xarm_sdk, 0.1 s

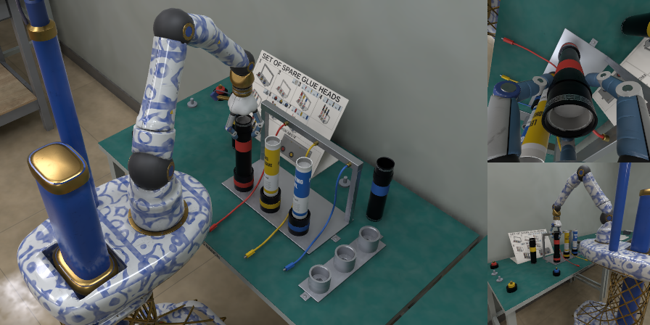R 469 117 970, 0 -1 -100, 100 0 0, 50, tips 0 -32 146, 29 17 145, -30 15 146. Base. Camera -464 -932 2132, 49 55 -68, 74 -67 0
arm.set_servo_cartesian([468.9, 117.4, 970.2, 179.9, 0.5, 89.9])
arm.set_gripper_position(301)
arm.move_thumb(0.0, -32.0, 145.8)
arm.move_index(29.2, 17.0, 145.5)
arm.move_middle(-30.0, 15.4, 146.3)
base.move(0.0, 0.0, 0.0)

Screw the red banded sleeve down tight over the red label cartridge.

arm.set_servo_cartesian([470.4, 119.0, 970.9, 179.2, 0.3, 63.4])
arm.set_gripper_position(212)
arm.move_thumb(0.0, -2.0, 131.7)
arm.move_index(-8.2, -2.8, 123.7)
arm.move_middle(8.3, -5.1, 122.6)
base.move(0.1, -0.2, 0.0)
